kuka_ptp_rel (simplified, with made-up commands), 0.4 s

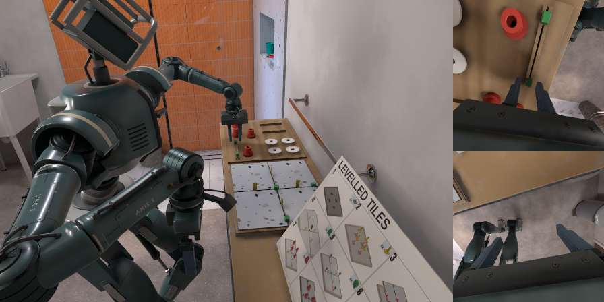R joints 65 75 -59 134 90 -99 48, 320 -286 129, -1 0 -100, 16 -99 0, 110. L joints 69 96 -84 117 84 -76 -56, 316 452 45, 0 1 -100, -98 -20 -1, 30. Torso joints 366. Base. Camera 494 -786 635, -16 87 -46, 99 15 -5

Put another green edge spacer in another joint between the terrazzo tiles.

L: PTP_REL {A1 -1.02, A2 -0.55, A3 -0.84, A4 -0.55, A5 -0.84, A6 1.65, A7 0.19}
